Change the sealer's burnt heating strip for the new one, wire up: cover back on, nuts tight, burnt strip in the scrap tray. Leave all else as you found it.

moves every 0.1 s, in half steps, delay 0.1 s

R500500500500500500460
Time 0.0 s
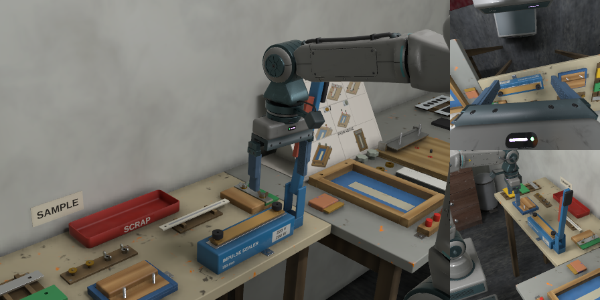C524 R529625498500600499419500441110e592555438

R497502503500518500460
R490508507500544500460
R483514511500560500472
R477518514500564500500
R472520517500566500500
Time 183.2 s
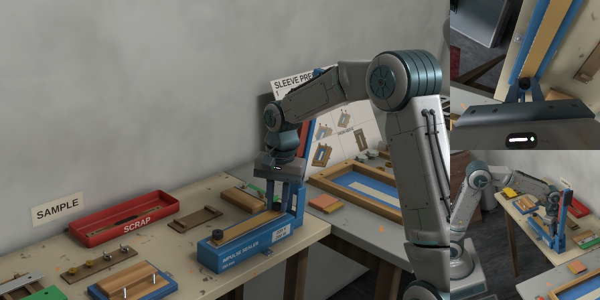C524 R535668547500600499407501538022e574567481

R500498500501558501500
R500500500500554500500
R500500500500534500500
R500498500500514500500
hold
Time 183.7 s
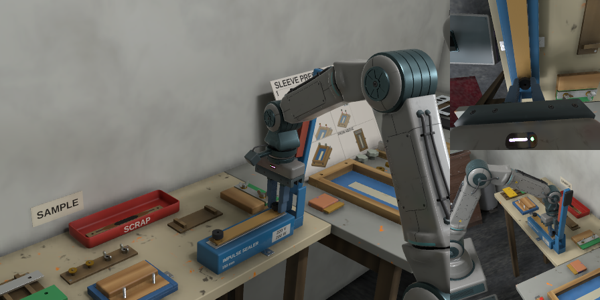C524 R535668547500600500432500574022e572567479

hold
hold
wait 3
R500498500500524500500
R500498500500542500500
R500498500500534500500
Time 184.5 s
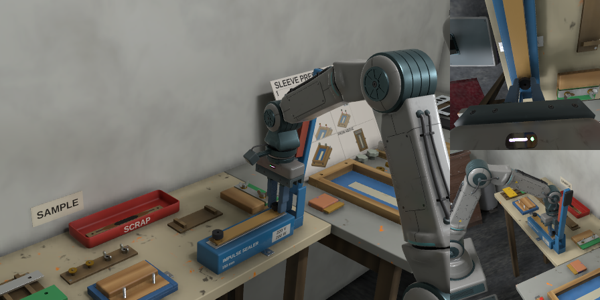C524 R535668547500600500438501578022e572567479

hold
hold
R500498500501526501500
R500498500501544501500
R500498500500534500500
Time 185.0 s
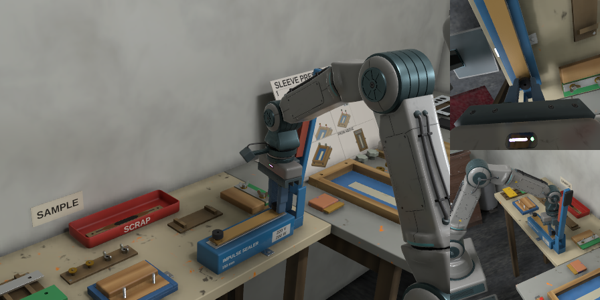C524 R535668547500600500454500589022e571567478

R500498500500516500500
hold
hold
R500498500500526500500
R500498500501544501500e501498499
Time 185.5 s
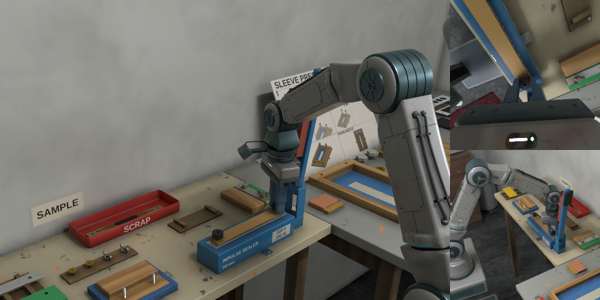C524 R535668547500600500467500594022e570567478

R500498500501536501500
hold
hold
R500498500500496500510
R500498500500484500500
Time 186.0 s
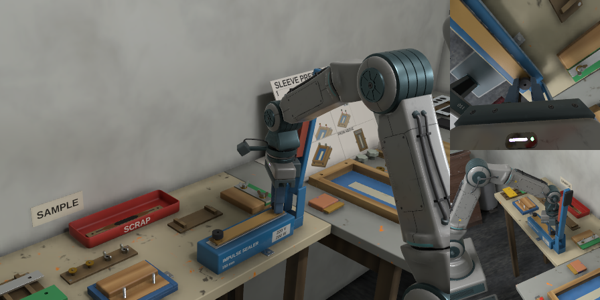C524 R535668547500600500487500599023e570566478

R500498500500454500500
R501500499500426500500
R501500499499412499500
R500500500499408499500
R499500501500408500500
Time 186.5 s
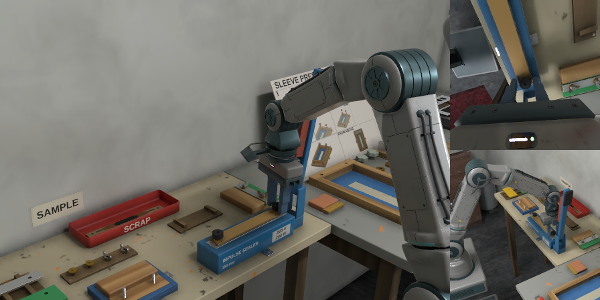C524 R535667547500600500442500581033e572566479

R500500500500408500500
R501500499501408499500
R500500500501414499500
R500498500500446500500
hold
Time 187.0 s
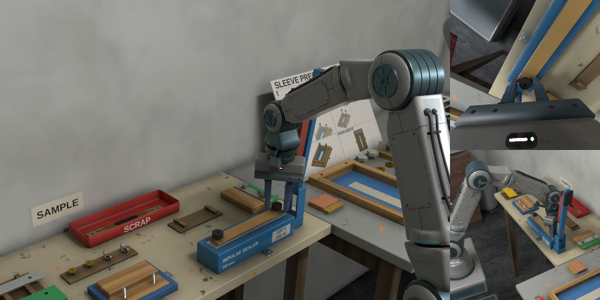C524 R535668547500600500400500510033e576567481

R500500500500498500500
hold
hold
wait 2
R500502500
hold
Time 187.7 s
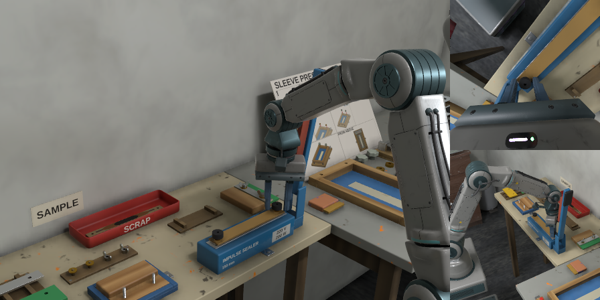C524 R535667547500600500400500502033e576567481

hold
hold
R500500500500500500467
hold
hold
hold
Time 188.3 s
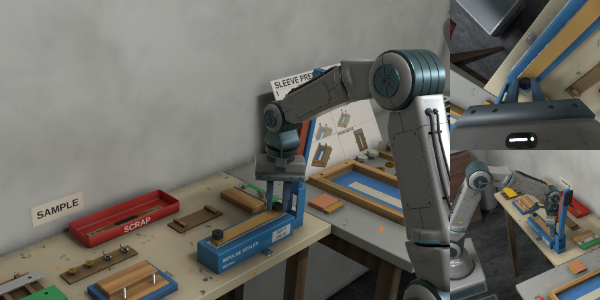C524 R535668547500600500400500502024e576567481

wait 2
R500500500500522500500
R500500500500546500500
R500500500500558500500
R500500500500558500500
R500498500499556501500
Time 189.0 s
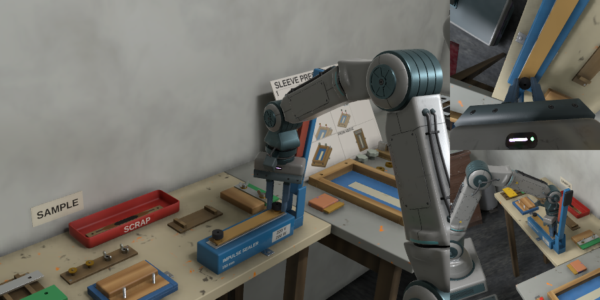C524 R535668547501600500408501538023e574567480

R500498500499556501500
R500498500501558501500
R500500500501556501500
R500500500500538500500
hold
